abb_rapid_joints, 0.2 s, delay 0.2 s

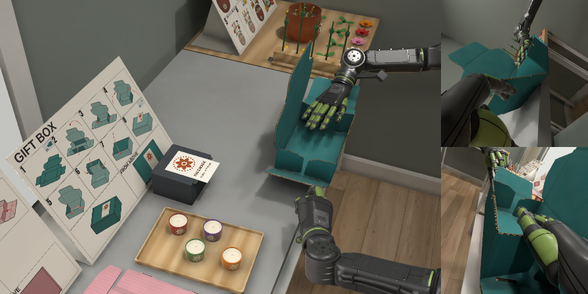R joints 39 30 -42 64 107 -65 -70, 509 -109 9, -9 44 -89, 30 87 40, 27, tips 51 105 74, 26 141 100, 5 153 102, -18 141 102, -40 123 84. L joints 21 53 -30 75 136 -62 -117, 481 273 48, 43 -49 -76, -1 83 -55, 93, tips 15 7 124, 24 -101 126, 7 -101 125, -10 -40 66, -21 -39 60. Torso joints 456. Base. Camera 364 1099 948, 29 -70 -65, -92 -39 1
T_ROB_R: MoveAbsJ [39.1,29.6,-41.9,63.5,107.1,-65.5,-69.7], vmax, fine, tool0;
T_ROB_R: g_MoveTo 26.9;
T_ROB_R: Set_thumb [51.3,105.0,74.3];
T_ROB_R: Set_index [26.2,140.7,100.5];
T_ROB_R: Set_middle [4.5,153.0,102.0];
T_ROB_R: Set_ring [-17.5,141.3,102.1];
T_ROB_R: Set_little [-40.3,123.5,84.4];
T_ROB_L: MoveAbsJ [20.8,53.2,-30.1,75.2,136.0,-61.6,-116.9], vmax, fine, tool0;
T_ROB_L: g_MoveTo 93.2;
T_ROB_L: Set_thumb [15.2,7.2,124.5];
T_ROB_L: Set_index [23.6,-101.0,125.7];
T_ROB_L: Set_middle [6.6,-101.0,125.2];
T_ROB_L: Set_ring [-9.9,-40.1,66.5];
T_ROB_L: Set_little [-21.4,-39.0,60.1];
Set_torso [456.2];
Set_base [0.0,0.0,0.0];

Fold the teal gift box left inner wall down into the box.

T_ROB_R: MoveAbsJ [39.3,28.6,-42.6,60.4,107.2,-66.9,-69.3], vmax, fine, tool0;
T_ROB_R: g_MoveTo 27.0;
T_ROB_R: Set_thumb [51.2,105.0,74.5];
T_ROB_R: Set_index [26.5,142.7,97.3];
T_ROB_R: Set_middle [4.4,153.1,101.9];
T_ROB_R: Set_ring [-18.1,145.0,97.3];
T_ROB_R: Set_little [-40.4,120.4,87.5];
T_ROB_L: MoveAbsJ [21.1,53.8,-30.5,77.0,136.1,-60.5,-115.6], vmax, fine, tool0;
T_ROB_L: g_MoveTo 93.4;
T_ROB_L: Set_thumb [15.4,7.4,124.9];
T_ROB_L: Set_middle [6.6,-101.9,125.0];
T_ROB_L: Set_ring [-9.9,-40.2,66.5];
T_ROB_L: Set_little [-21.2,-38.9,60.3];
Set_base [0.0,0.1,0.0];
